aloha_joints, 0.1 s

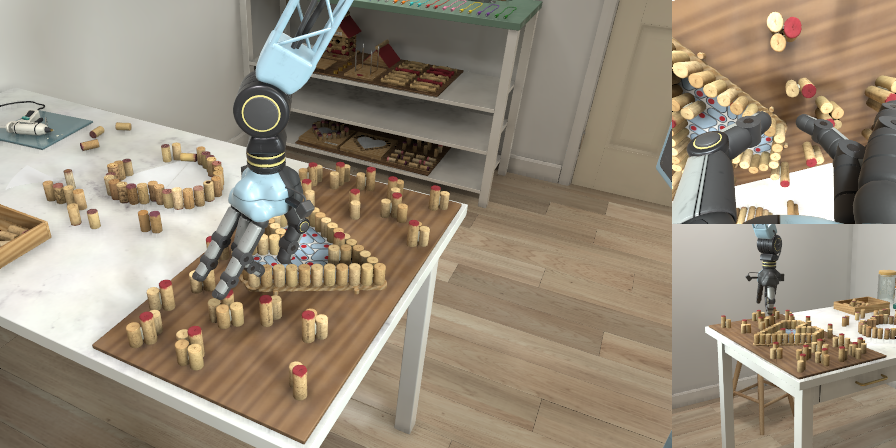R joints 29 58 17 98 -29 29 -40, 712 -182 111, -1 2 -100, 69 73 1, 30, tips 0 -28 176, 30 118 163, 0 25 178, -30 118 163. Torso joints 651. Camera 534 640 722, 7 -84 -54, -99 -10 2
[0.498, 1.007, 0.299, 1.708, -0.500, 0.514, -0.703, 0.20, 0.000, -0.028, 0.176, 0.030, 0.118, 0.163, 0.000, 0.025, 0.178, -0.030, 0.118, 0.163, 0.651]

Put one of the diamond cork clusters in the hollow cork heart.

[0.384, 1.022, 0.266, 1.648, -0.427, 0.525, -0.535, 0.20, 0.000, -0.029, 0.176, 0.030, 0.124, 0.156, 0.000, 0.026, 0.178, -0.030, 0.124, 0.156, 0.651]
